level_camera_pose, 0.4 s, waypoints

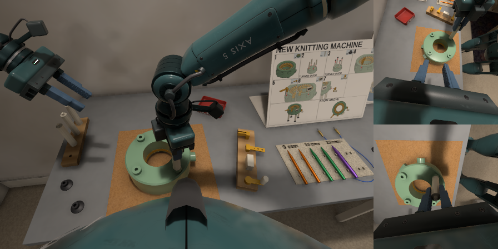R -28 382 246, -3 100 -1, 36 0 -93, 19. L -251 288 330, 64 77 -1, -1 -1 -100, 35. Base. Head 0 49. Camera 552, 0 75 66, 100 0 0
R493596312497600499536500407019 L437572333564577499499499400035 B500500500 E500500

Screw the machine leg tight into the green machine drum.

R493596312497600499527500404011
